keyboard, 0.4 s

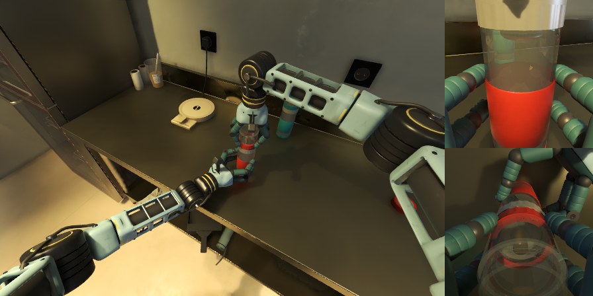R 81 422 441, 0 100 0, -99 0 12, 37, tips 20 -24 130, 19 29 131, -19 32 131, -19 -28 131. L 75 516 440, 78 -1 63, 63 0 -78, 50, tips 19 34 131, 19 -32 131, -19 -32 131, -19 34 131. Base. Camera 588, 0 72 69, 100 0 0

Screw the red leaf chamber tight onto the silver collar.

R> e1 x14 L> x15
